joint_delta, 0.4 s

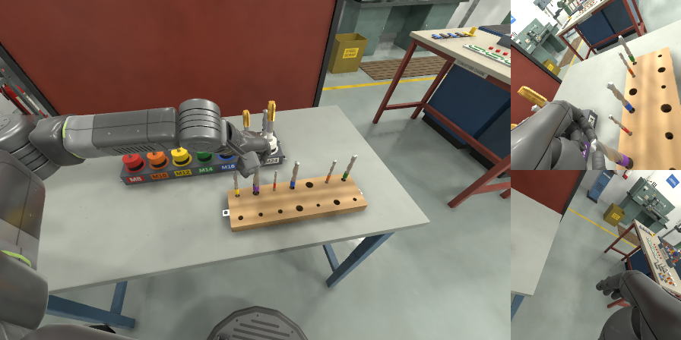R joints -39 87 91 102 92 -102 10, 327 -508 354, 0 0 -100, 100 0 0, 96, tips 15 -12 123, 21 106 124, 4 106 125, -13 107 122, -28 104 102. L joints 87 46 -84 122 59 -64 47, 441 81 124, 4 -3 -100, -82 56 -5, 4, tips 18 -32 106, 18 -59 108, 7 -43 69, -10 -40 62, -21 -39 56. Torso joints 290. Base. Head 11 46. Camera 91 13 528, 65 13 -75, 18 -98 -1

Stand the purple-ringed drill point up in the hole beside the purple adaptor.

R502502502498501497500500 L571499523480585465483496t501488494i502513493m500500496r500499496l500500497 T498
